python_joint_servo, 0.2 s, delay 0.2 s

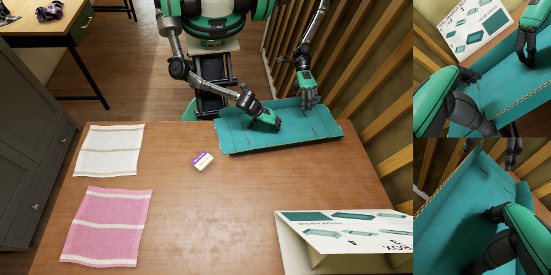R joints 63 -2 -50 59 66 -70 -47, 542 132 14, 2 4 -100, 5 100 4, 96, tips 16 -13 123, 21 106 124, 4 106 125, -13 107 122, -28 104 102. L joints 8 100 -27 131 11 -33 89, 473 312 64, 33 -3 -94, -94 5 -33, 96, tips 15 12 123, 21 -106 124, 4 -106 125, -12 -107 122, -28 -104 102. Torso joints 230. Base. Camera 1051 -212 774, -54 9 -84, 17 99 0
right.servo_j([1.095, -0.029, -0.877, 1.030, 1.147, -1.229, -0.813])
right.gripper.move(0.096)
right.move_thumb(0.016, -0.013, 0.123)
right.move_index(0.021, 0.106, 0.124)
right.move_middle(0.004, 0.106, 0.125)
right.move_ring(-0.013, 0.107, 0.122)
right.move_little(-0.028, 0.104, 0.102)
left.servo_j([0.135, 1.743, -0.463, 2.291, 0.192, -0.575, 1.550])
left.gripper.move(0.096)
left.move_thumb(0.015, 0.012, 0.123)
left.move_index(0.021, -0.106, 0.124)
left.move_middle(0.004, -0.106, 0.125)
left.move_ring(-0.012, -0.107, 0.122)
left.move_little(-0.028, -0.104, 0.102)
torso.move(0.230)
base.move(0.000, 0.000, 0.000)

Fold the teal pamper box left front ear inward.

right.servo_j([1.073, -0.031, -0.874, 0.998, 1.157, -1.207, -0.850])
right.gripper.move(0.089)
right.move_thumb(0.019, 0.003, 0.127)
right.move_middle(0.005, 0.103, 0.126)
left.servo_j([0.257, 1.850, -0.635, 2.190, 0.102, -0.385, 1.684])
left.move_middle(0.004, -0.107, 0.125)
torso.move(0.226)
